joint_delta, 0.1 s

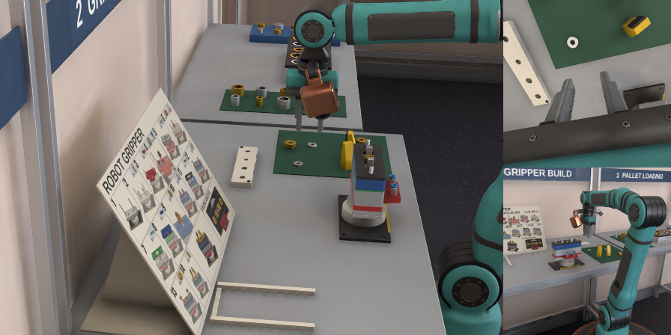R joints 17 -20 117 0 83 -97, 435 -111 118, 0 1 -100, -98 17 0, 36. Camera 729 1506 798, -9 -90 -43, -100 9 3

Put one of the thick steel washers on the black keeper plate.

R537527539495430463500
